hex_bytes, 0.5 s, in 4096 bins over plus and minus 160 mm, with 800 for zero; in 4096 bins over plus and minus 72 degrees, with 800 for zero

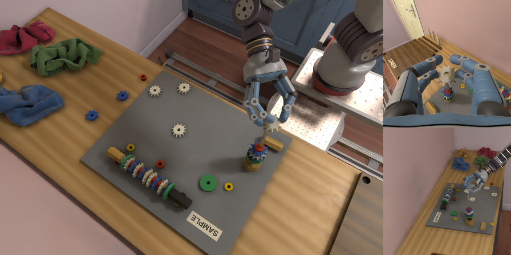R 169 534 309, 16 42 -89, -98 -1 -18, 12, tips 18 -15 145, 18 13 144, -18 26 147, -18 -28 147. Base. Camera 853, -3 88 47, 100 4 0

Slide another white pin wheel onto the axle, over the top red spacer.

72380B86D800800800E7A800800800800800800800800800800800800800800800
